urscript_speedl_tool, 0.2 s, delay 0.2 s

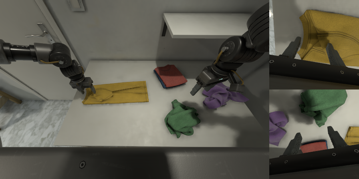R 307 371 259, 0 100 0, -95 0 -30, 69. L -309 538 364, 3 100 0, 100 -3 4, 68. Base. Head 0 54. Camera 574, 0 81 58, 100 0 0

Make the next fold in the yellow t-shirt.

speedl(in_tool([0.000, 0.000, 0.000, 0.00, 0.00, 0.00]), a=5) # right
rq_move(95) # right
speedl(in_tool([0.001, -0.001, 0.027, -0.02, 0.00, 0.00]), a=5) # left
rq_move(87) # left
set_base([0.000, 0.000, 0.00])
set_head([0.00, 0.00])
